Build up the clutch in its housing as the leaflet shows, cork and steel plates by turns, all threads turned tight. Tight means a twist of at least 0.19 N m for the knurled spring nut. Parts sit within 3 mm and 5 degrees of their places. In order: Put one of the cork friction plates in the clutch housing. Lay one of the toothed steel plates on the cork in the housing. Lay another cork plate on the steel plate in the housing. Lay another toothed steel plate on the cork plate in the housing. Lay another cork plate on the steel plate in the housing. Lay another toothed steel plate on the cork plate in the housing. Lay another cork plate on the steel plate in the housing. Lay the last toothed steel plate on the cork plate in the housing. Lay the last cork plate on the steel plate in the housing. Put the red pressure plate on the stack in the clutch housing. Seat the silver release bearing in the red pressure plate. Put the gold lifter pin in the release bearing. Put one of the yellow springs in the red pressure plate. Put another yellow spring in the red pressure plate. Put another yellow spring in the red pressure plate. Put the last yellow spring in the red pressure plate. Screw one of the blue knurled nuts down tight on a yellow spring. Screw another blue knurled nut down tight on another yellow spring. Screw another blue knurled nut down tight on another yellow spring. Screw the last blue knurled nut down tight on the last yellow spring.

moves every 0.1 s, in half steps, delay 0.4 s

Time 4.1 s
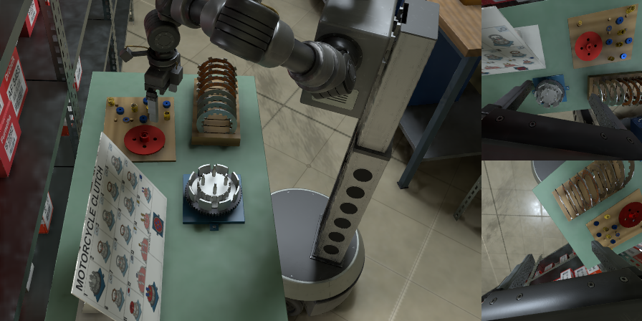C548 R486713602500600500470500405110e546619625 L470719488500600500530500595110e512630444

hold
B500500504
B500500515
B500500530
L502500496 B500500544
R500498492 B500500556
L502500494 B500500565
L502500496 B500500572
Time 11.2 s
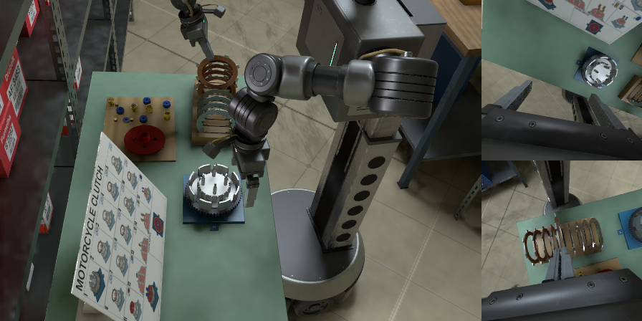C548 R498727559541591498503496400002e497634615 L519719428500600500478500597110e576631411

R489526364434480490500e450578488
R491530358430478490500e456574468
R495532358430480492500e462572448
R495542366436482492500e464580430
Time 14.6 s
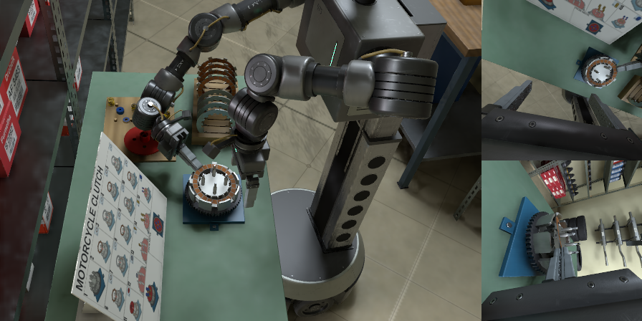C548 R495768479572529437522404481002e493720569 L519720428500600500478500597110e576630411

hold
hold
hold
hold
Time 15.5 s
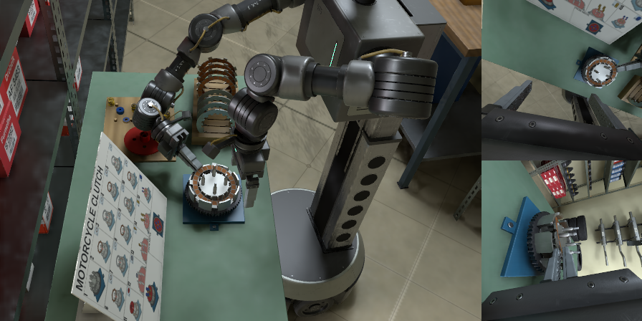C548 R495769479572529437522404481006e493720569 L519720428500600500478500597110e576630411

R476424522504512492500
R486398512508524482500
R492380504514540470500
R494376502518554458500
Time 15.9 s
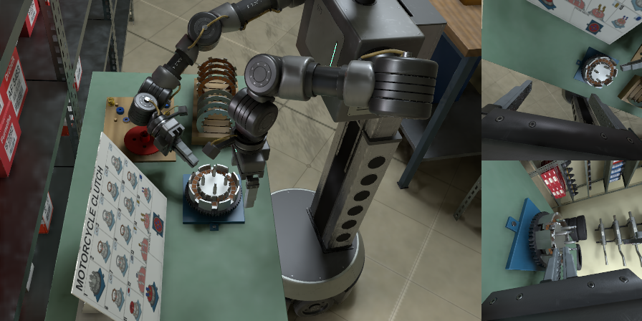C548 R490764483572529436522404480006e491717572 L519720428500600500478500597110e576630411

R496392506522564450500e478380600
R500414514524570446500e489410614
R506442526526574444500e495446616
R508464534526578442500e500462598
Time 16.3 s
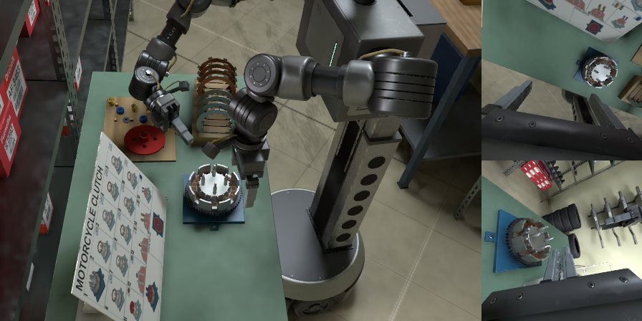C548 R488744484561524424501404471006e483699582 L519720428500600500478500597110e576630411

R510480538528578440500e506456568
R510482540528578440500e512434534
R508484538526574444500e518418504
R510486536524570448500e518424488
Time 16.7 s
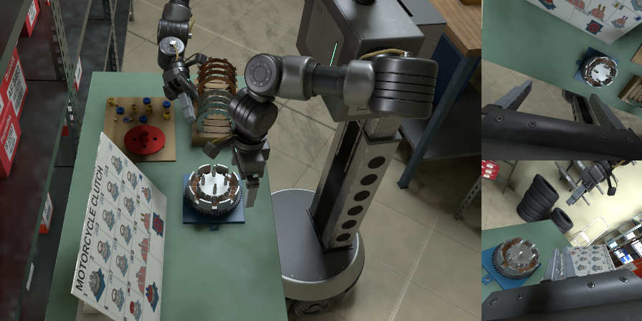C548 R488728488520524405443424469006e480678608 L519719428500600500478500597110e576630411

R510488534524566452500e518434474
R510488536522562454500e528414452
R508488534520558456500
R512498536522560454500
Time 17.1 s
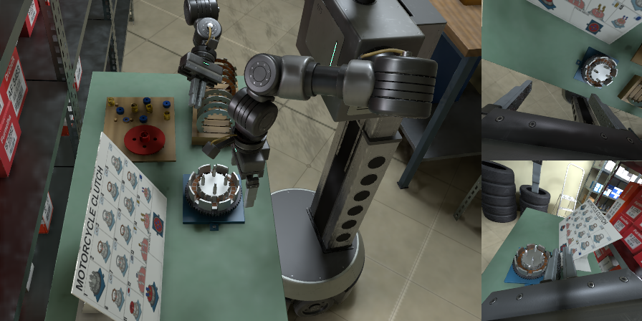C548 R489725496486539409411454494006e482667612 L519720428500600500478500597110e576630411

R516510542526566450500
R522524548528572448500
R526542556530578444500e556442424
R530556562530580440500e534474440
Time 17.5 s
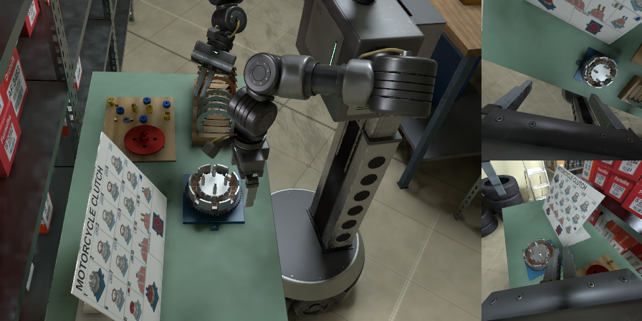C548 R491722504467559427406483529006e488650605 L518719428500600500478500597110e576630411

R532560562530582438500e510500460
R536558560528580438500e492520474
R538556556528576442500
R534556546524564452500
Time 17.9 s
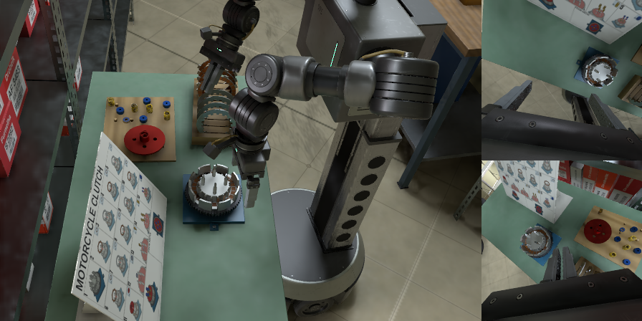C548 R496728514465584459430506572006e501632589 L519720428500600500478500597110e576631411

R524562528516542468500
R512560514508522482500
R504548504
R502530500
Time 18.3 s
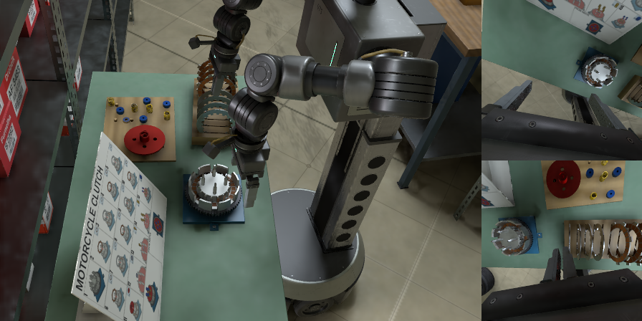C548 R503740526490599491482507598006e500635583 L519720428500600500478500597110e576630411

hold
R502502500
R500500500
hold
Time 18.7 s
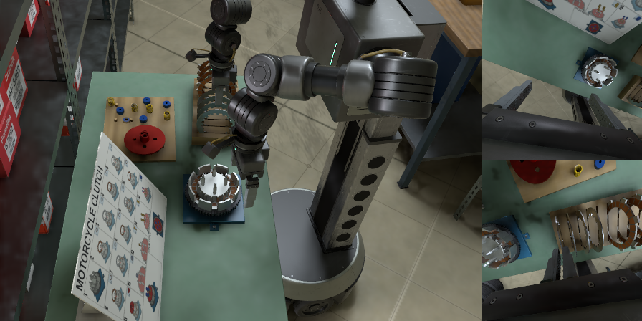C548 R505751529501600497497503600006e494646581 L518720428500600500478500597110e576630411

hold
hold
hold
R500504500500500500511
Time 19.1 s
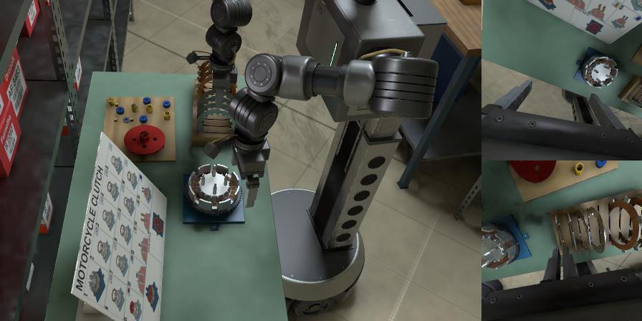C548 R506752529500600497497503600006e494646580 L519720428500600500478500597110e576630411

R500512500
R500524500
R500532498
R500530498
R502522500
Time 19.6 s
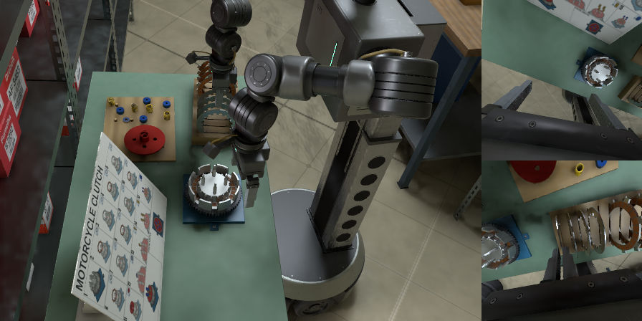C548 R506752529500600497497503600008e494647580 L519720428500600500478500597110e576630411

R502512500
hold
hold
hold
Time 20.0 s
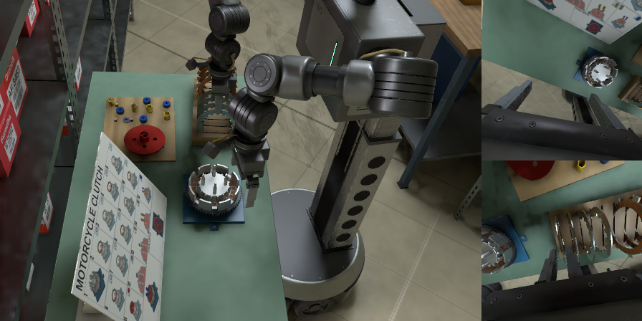C548 R506758528501600497497503600017e492651579 L519720428500600500478500597110e576630411

R498498500500500500483
hold
R500500502
hold
hold
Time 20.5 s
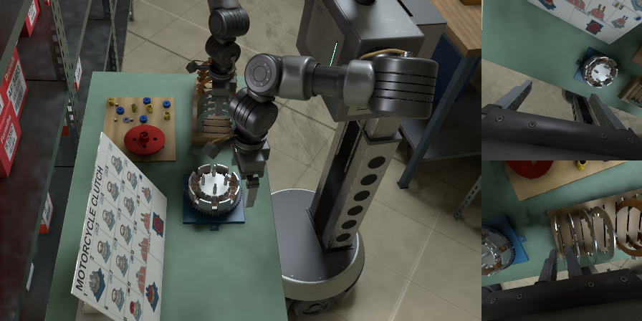C548 R506759528500600497497503600017e492652578 L519720428500600500478500597110e576630411

hold
hold
hold
R500488500
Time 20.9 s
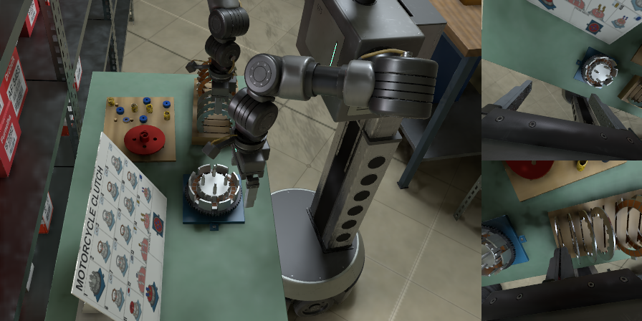C548 R506759528500600497497503600001e492652578 L519720428500600500478500597110e576630411

R500472500e510474506
R498438502500500498500e518450520
R496408504500500496500e524434534
R492382504500500494500e530424546
R492376502498500492500e534428550
R490394486488496490500e522450554
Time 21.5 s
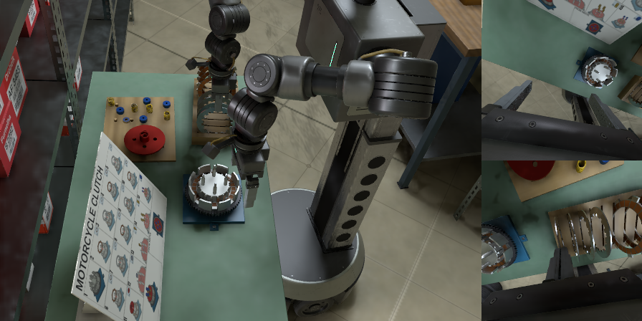C548 R505756528501600497497503600001e493650579 L518720428500600500478500597110e576630411

R490426466474492488500
R490474440454488488500
R490512422438484488500
R490530412430482486500
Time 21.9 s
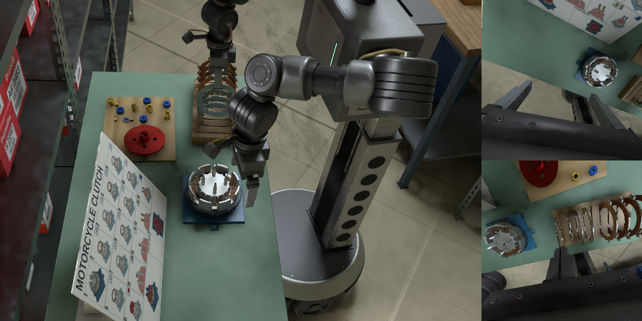C548 R504732529505600496497504600001e498636587 L519720428500600500478500597110e576630411

R492532408428480486500e436630554
R494538404426482486500e444648538
R494548402426482486500
R492564402428484486500
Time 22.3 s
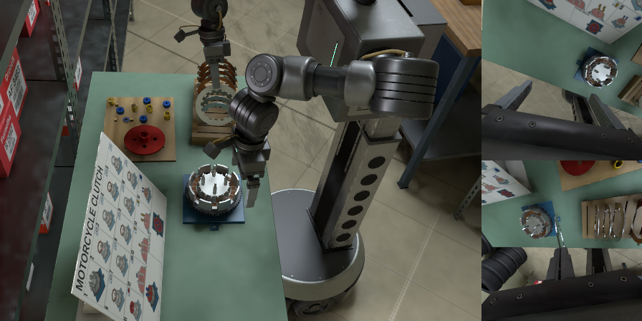C548 R502728515516592463489538592001e493641600 L519720428500600500478500597110e576631411

R490576404430484486500
R492576422442488490500
R496572446458492494500
R502554470476496496500
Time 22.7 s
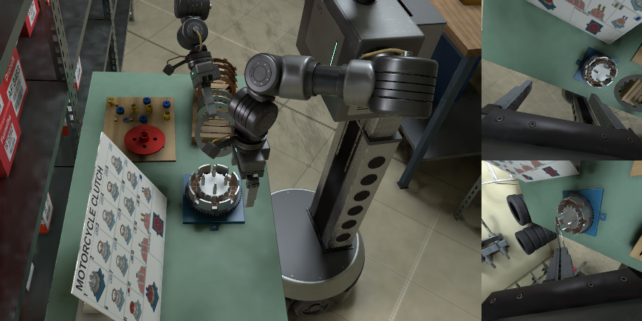C548 R501738493534555424485583554001e480680607 L519719428500600500478500597110e576630411

R504534490
R502516498
hold
hold
